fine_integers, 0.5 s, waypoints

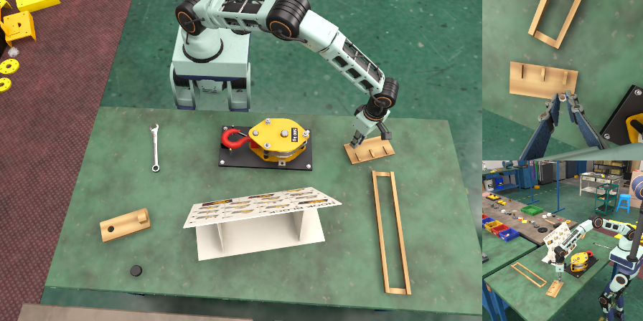R 305 576 55, 0 1 -100, 67 -75 -1, 16. Base. Camera 913 221 1096, -44 -5 -90, -7 100 -2
30534,57590,5545,-29231,-11159,-68,1617,0,0,0

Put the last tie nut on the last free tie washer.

33717,49309,10517,-25902,-17695,4,1142,-10,28,0
